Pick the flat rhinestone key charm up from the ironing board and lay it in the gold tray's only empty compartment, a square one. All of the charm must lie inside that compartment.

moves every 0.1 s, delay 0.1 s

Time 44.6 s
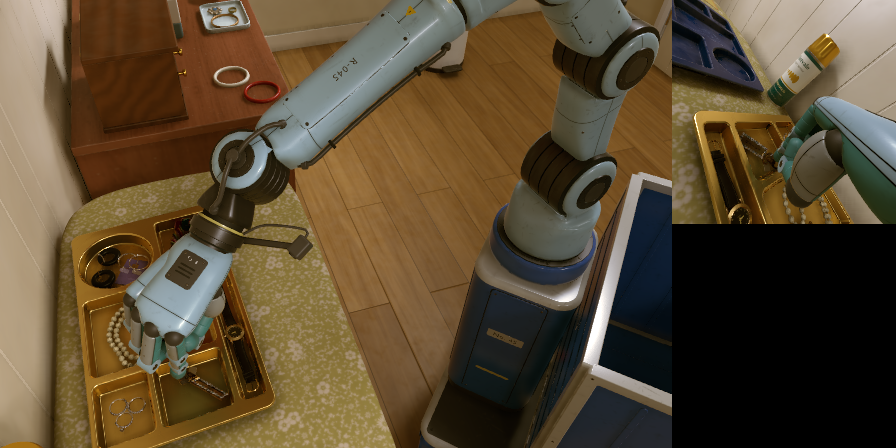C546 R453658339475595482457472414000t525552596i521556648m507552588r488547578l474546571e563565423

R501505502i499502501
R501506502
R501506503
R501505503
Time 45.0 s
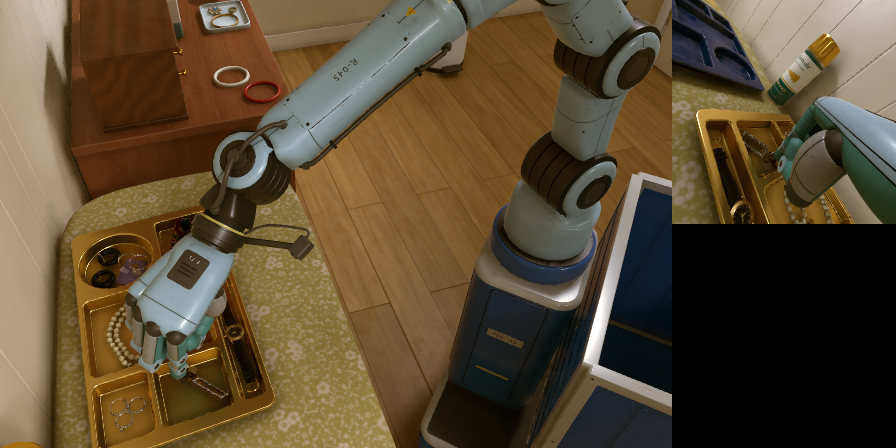C546 R453659339475595481457472414000t525552596i520558648m507552588r488547578l474546571e564565423

R501502502i500499500
R500499501
R501491499i500497499
R502484498
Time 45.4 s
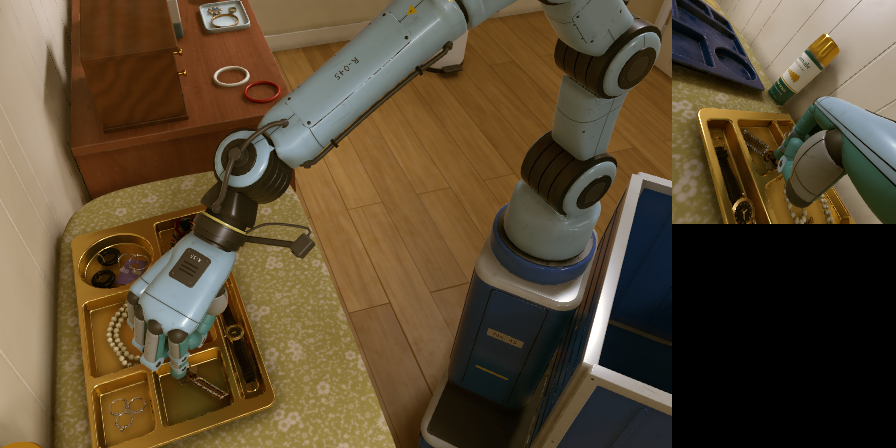C546 R453658340475595481457472414000t525552596i520559649m507552588r488547578l474546571e564565423

R502483498
Ri500501500
hold
hold
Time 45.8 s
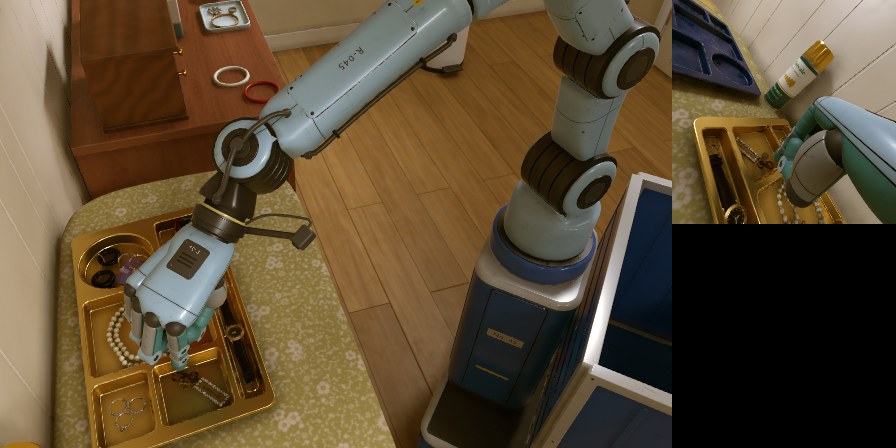C546 R454654339475595482457472414000t525552596i521555648m507552588r488547578l474546571e565563424

hold
Ri500502501
R500499500
R501492500
R502484501i499502501
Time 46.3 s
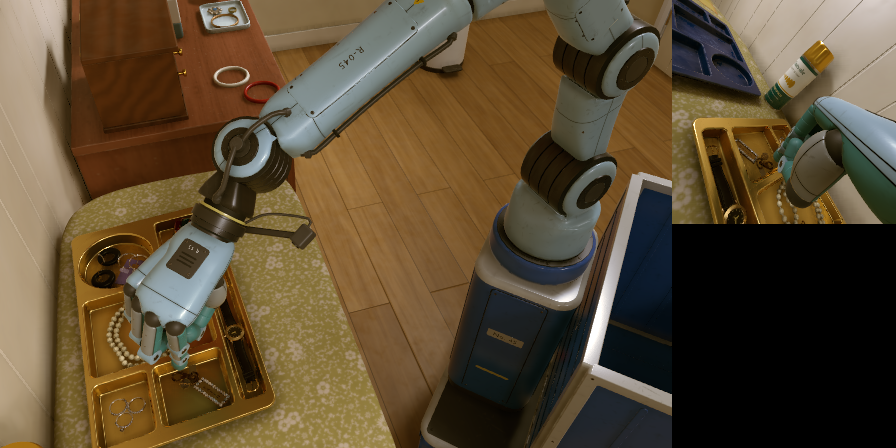C546 R454654339475595482457472414000t525552596i521556648m507552588r488547578l474546571e565563424

R506473504
R510466507
R517459513
R524457518501500499500
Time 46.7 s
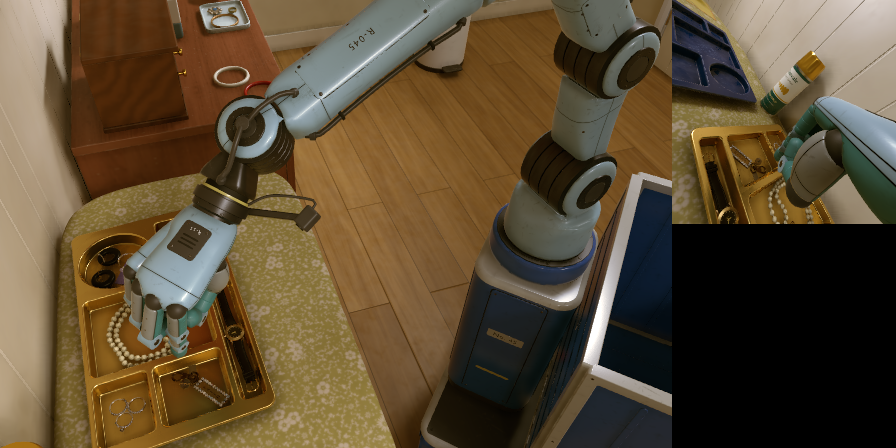C546 R456646340475595481457472414000t525552596i520557648m507552588r488547578l474546571e568560425

R531458524
R535460527
R537466529502500499500
R538470528
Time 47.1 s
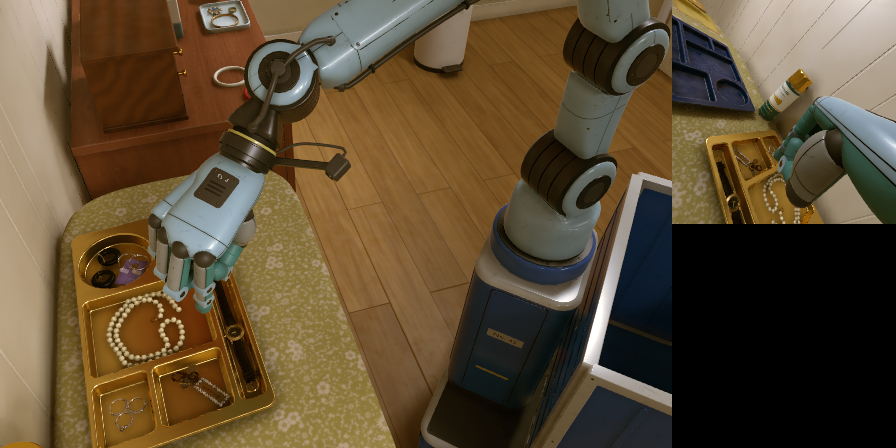C546 R465633348476595482457473414000t525552596i520557648m507552588r488547578l474546571e580555431

R535476526
R531480523501500499500
R524486518501500499500
R518489513
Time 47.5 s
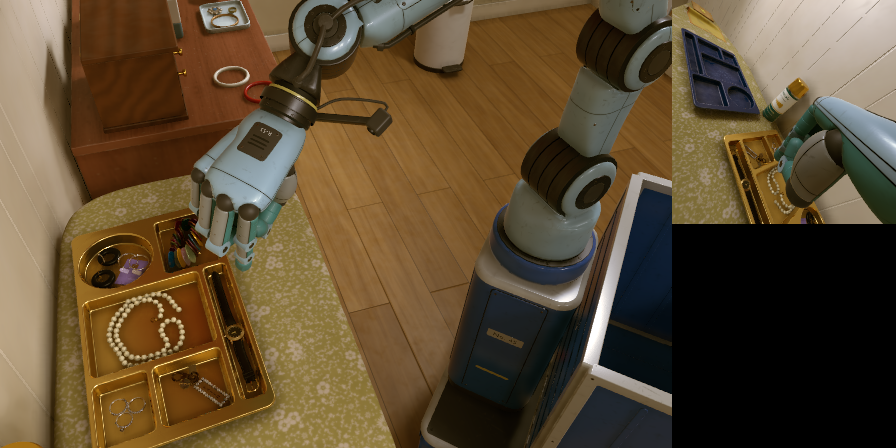C546 R476625356476596483456474414000t525552596i520557648m507552588r488547578l474546571e593551438

R511494508
hold
hold
hold
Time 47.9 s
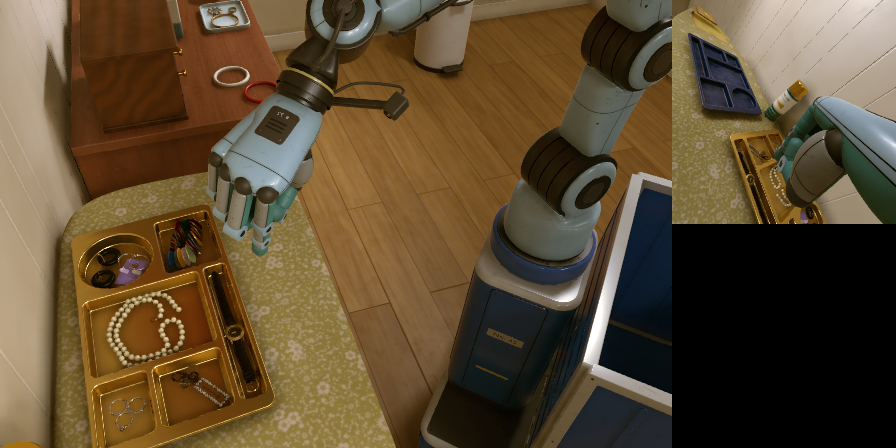C546 R480623358477596484456475414000t525552596i520557648m507552588r488547578l474546571e599551441

hold
Rt500500503i500503501m500500501
Rt499498521i499520505m500501514r500499506l500500501
Rt496479545i500543505m498511537r499503531l501497517
Rt495452548i502555500m497544554r498526557l498512546
Rt495440528i505540497m498568543r497569557l494551555
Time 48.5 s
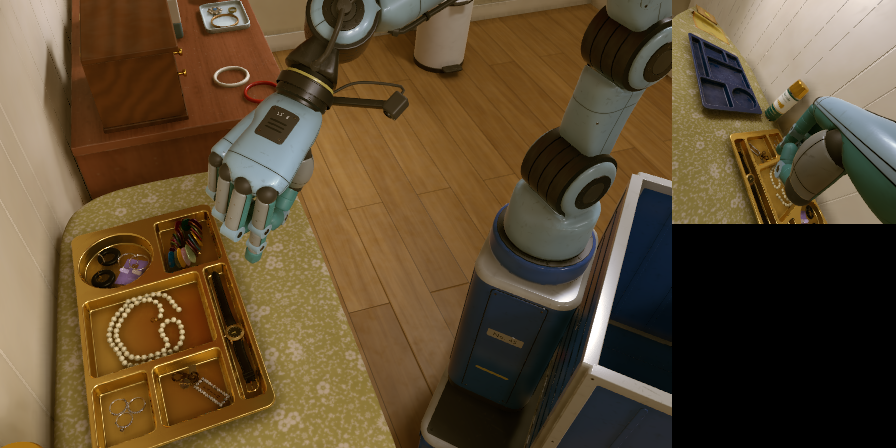C546 R480623359477596484456475414000t523549619i520578653m507553606r488545590l474544576e599551441

Ri505526495m500550522r498567533l492576531
Rt499479497m501528502r499548506l496557505
Rm500512499r500520498l499529492
Rl500511495
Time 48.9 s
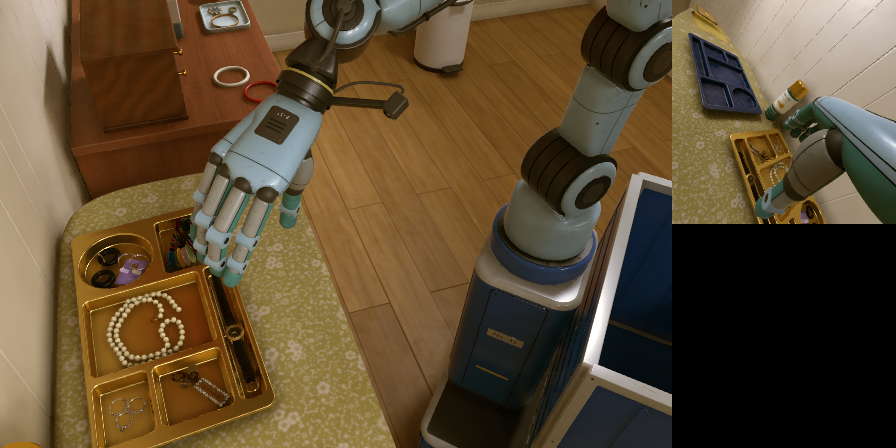C546 R480623358477596484456475414112t518490648i525623649m505616650r485616646l467612627e599551441

hold
Rt500499500
hold
hold
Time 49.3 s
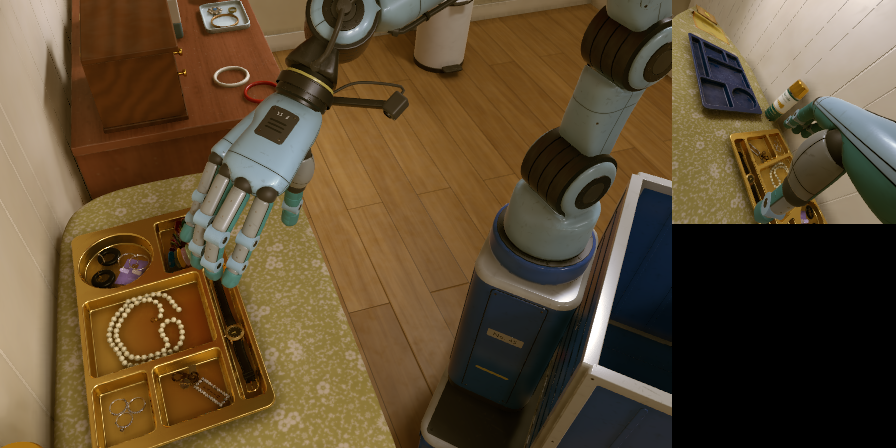C546 R480623358477596484456475414114t518487647i525624649m505624649r485625645l466623622e599551441

hold
hold
hold
hold
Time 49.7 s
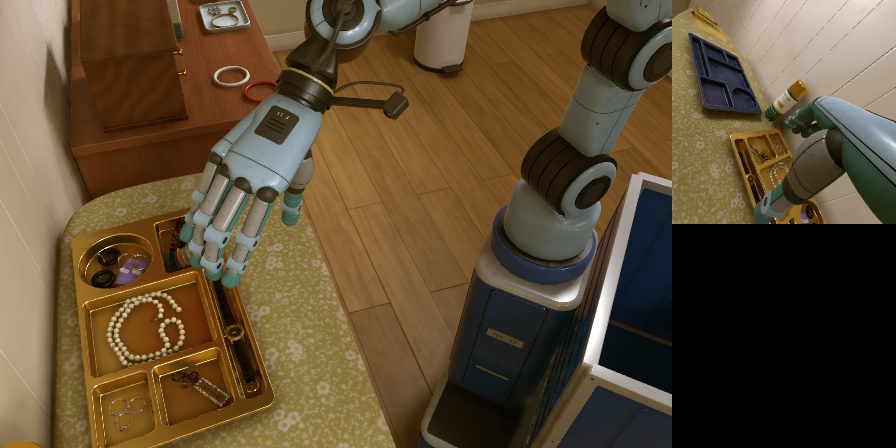C546 R480623358477596484456475414114t518487647i525624649m505624649r485625645l466623622e599551441

hold
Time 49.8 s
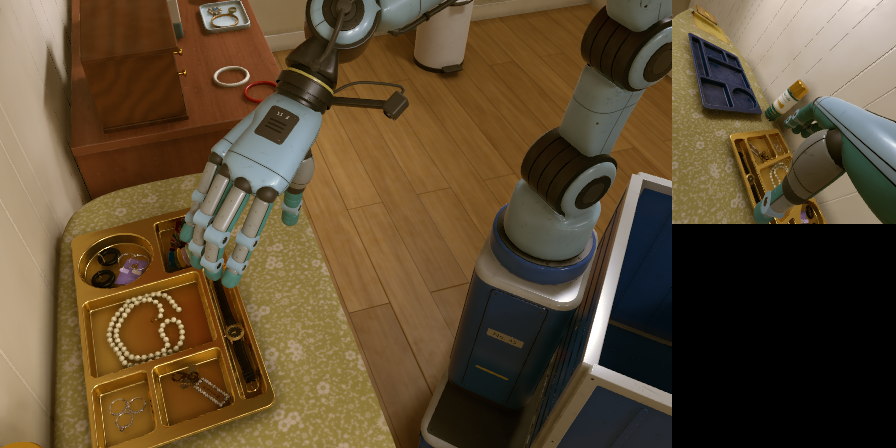C546 R480623358477596484456475414114t518487647i525624649m505624649r485625645l466623622e599551441

hold
hold
hold
hold
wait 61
done
